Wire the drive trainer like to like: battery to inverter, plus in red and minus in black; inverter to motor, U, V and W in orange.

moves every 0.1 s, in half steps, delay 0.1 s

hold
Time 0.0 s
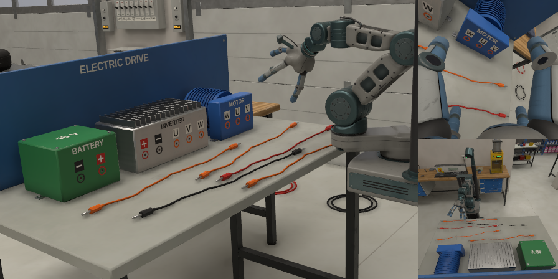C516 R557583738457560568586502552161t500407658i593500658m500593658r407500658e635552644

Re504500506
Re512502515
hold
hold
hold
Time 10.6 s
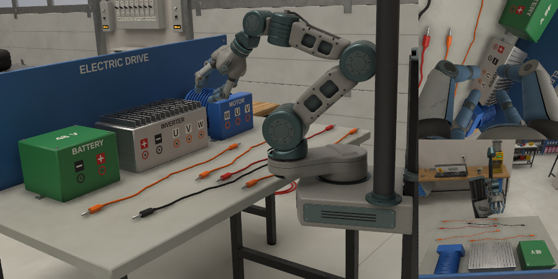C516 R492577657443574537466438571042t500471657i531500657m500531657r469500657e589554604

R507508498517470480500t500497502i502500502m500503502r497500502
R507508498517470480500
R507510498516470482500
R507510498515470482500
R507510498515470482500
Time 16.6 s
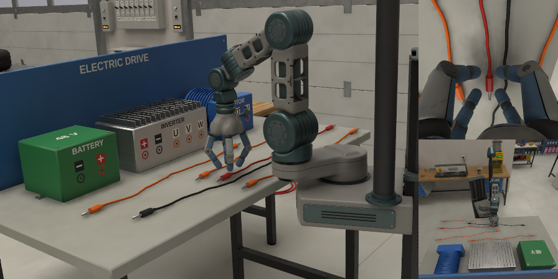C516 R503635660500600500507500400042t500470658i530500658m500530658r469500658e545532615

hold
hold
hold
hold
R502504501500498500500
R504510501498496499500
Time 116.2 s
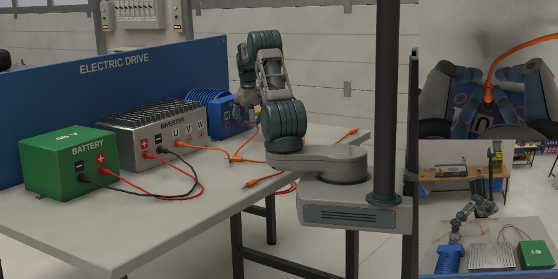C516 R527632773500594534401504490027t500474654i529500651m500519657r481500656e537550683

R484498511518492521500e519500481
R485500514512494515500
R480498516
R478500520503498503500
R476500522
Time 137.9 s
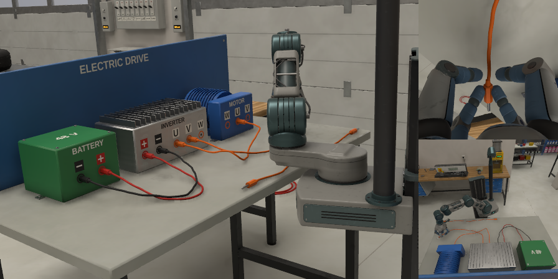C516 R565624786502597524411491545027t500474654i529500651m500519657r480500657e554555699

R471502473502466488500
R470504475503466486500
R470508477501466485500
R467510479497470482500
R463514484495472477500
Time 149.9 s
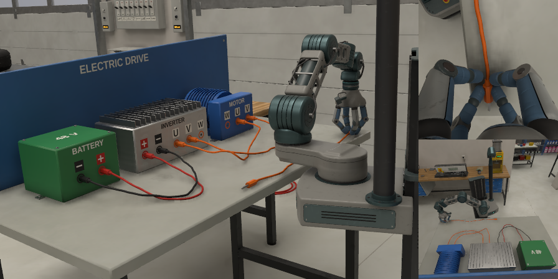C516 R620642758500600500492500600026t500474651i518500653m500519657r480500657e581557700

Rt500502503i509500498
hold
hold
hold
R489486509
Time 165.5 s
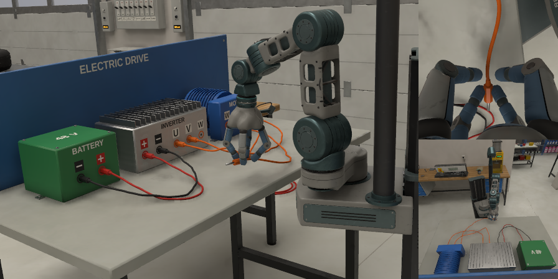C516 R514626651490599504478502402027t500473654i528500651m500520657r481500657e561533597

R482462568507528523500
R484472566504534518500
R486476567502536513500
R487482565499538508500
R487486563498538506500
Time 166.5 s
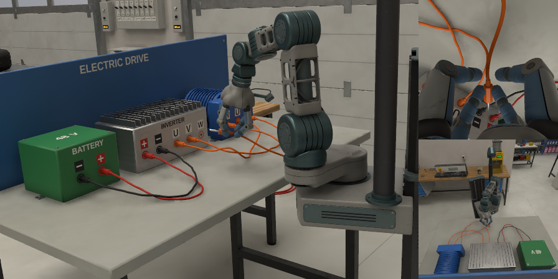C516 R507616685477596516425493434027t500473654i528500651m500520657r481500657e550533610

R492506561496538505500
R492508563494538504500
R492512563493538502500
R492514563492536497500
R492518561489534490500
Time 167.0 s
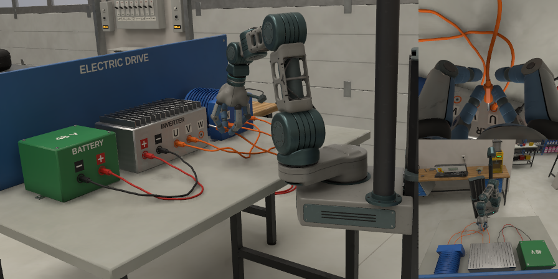C516 R505618701481596518407489465027t500473654i528500651m500520657r481500657e544535623

R490522562487530483500
R487526563485528480500
R486534567485522480500
R485544569489516484500
R485544556493508489500e461540571
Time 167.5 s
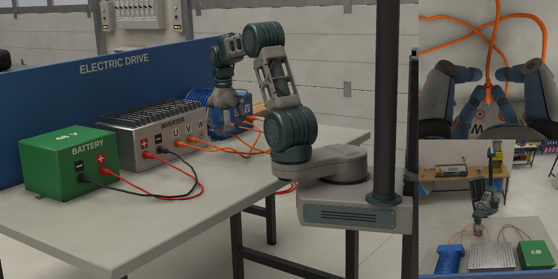C516 R502625717500600509401501489027t500473654i528500651m500520657r481500657e532541645

R487534538e477532543
R494518517
R498508506
hold
hold
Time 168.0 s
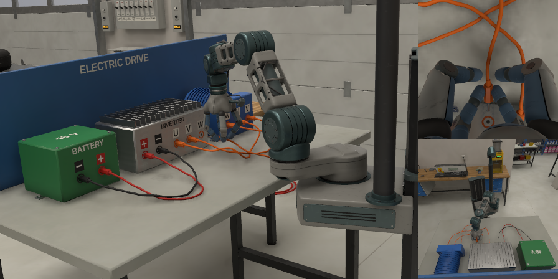C516 R500631724503600507400504491027t500473654i528500651m500520657r481500657e526548656

hold
R490496511502500501500
R478496522
R475498523501500503500
R479500518
R483498513
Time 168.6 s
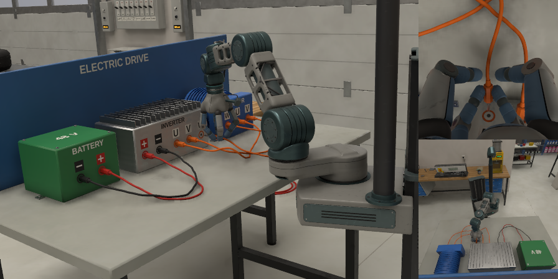C516 R496631727502600508400503492027t500473654i528500651m500520657r481500657e524549659

R484498511
R485500512
R488500511
R491500508
hold
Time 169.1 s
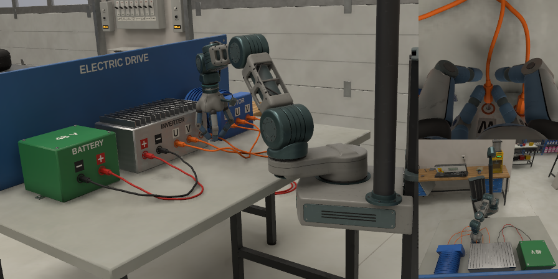C516 R492631730502600508400503491027t500473654i528500651m500520657r481500657e522551662

hold
hold
R499502502508500509500
R499504502515498518500
R499502502522498524500
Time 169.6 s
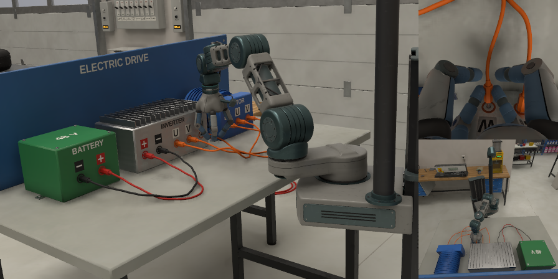C516 R492631731498599511400499491027t500473654i528500651m500519657r481500657e523550662

R497502503522498524500
R494500506523498527500
R491500509523498527500
R485498512518498521500
R487500513512498515500
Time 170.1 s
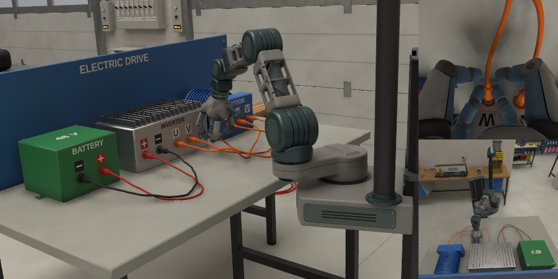C516 R491632732477593528403480488027t500474654i528500651m500519657r481500657e531546652

R482496517
R476496522
R471496524
R478502520
R482498517
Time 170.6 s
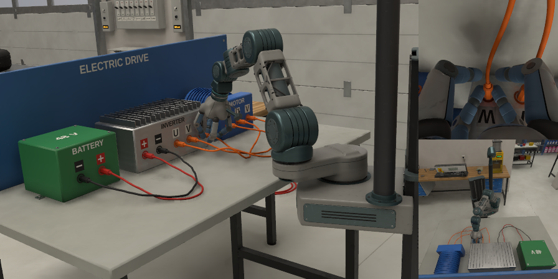C516 R488632734473592530404476487027t500474654i528500651m500519657r481500657e532547653

hold
hold
R494500506
R505500497
R506500496
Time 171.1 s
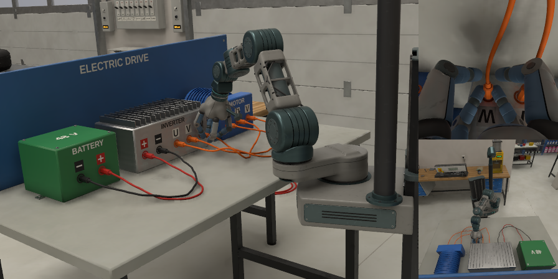C516 R488632734473591531404476486027t500474654i528500651m500519657r481500657e532547653

hold
hold
Ri503500501m500459471r540500471
Ri501500500m500484492r515500492
R505498497t500499500m500501500r499500500
R503498499t500497500i502500500m500503500r497500500
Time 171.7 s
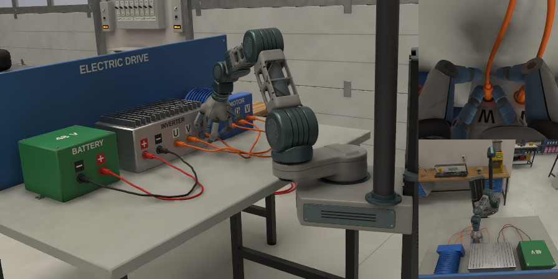C516 R489632734473591531404476486029t500473654i530500652m500521658r479500658e532546652

Rt500494500i504500500m500504499r496500499
Rt500485502i517500504m500524498r476500499
Rt500487503i515500505m500527498r473500499
Ri510500504m500519499r482500499
Rt500496501i501500502m500505500r495500500
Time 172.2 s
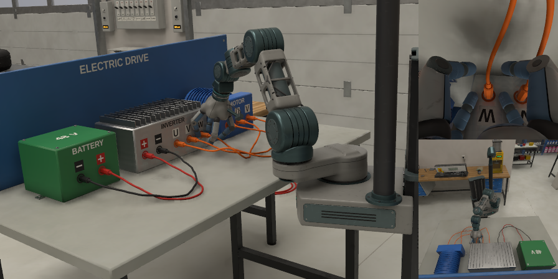C516 R489632734473591531404476486067t500459656i544500656m500544657r456500657e532546652

R500500500t500498501i499500502
Ri499500501m500499501r501500501
R500498500
R501492498t500499500r501500500
R508476494i501500500
R517458487
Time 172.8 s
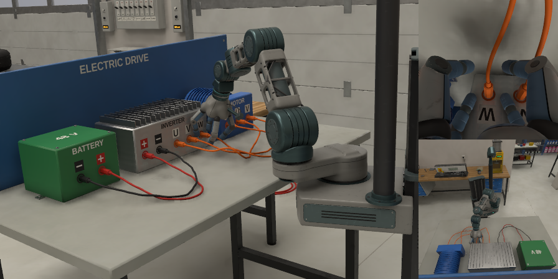C516 R489631733473591531404476486071t500456657i544500657m500545658r455500658e533546651

R532436473499500497500
R545424460497502497500
R556420451495502496500
R565422446494502494500
R568428441492500493500
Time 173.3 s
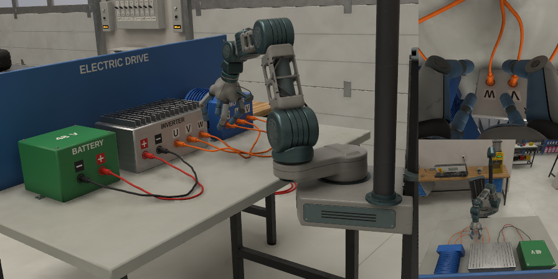C516 R500613725475592530403478488071t500455657i545500657m500545658r455500658e538539641

R571432439492500493500
R573438440494500494500
R570446443493500496500e524492447
R554458453
R539470466
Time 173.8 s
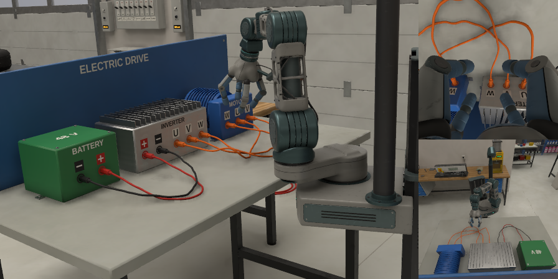C516 R518597710479594526402481489071t500455657i545500657m500545658r455500658e545534624

R520486484
R508496496499500497500
R502500501
hold
hold
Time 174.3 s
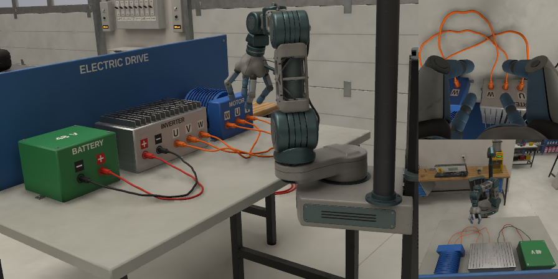C516 R521594707480595525402482489071t500455657i545500657m500545658r455500658e547533620

hold
hold
hold
hold
hold
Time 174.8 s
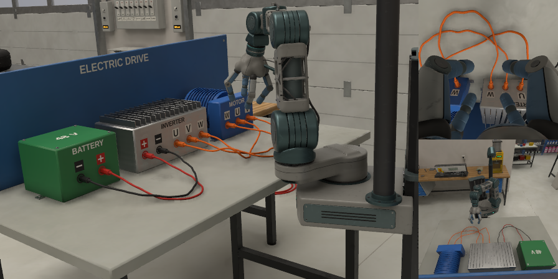C516 R521594707480595525402482489071t500455657i545500657m500545658r455500658e547533621

hold
hold
hold
hold
hold
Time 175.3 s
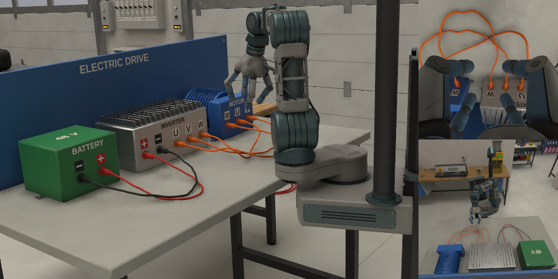C516 R521594707480595525402482489071t500455657i545500657m500545658r455500658e547533621

done
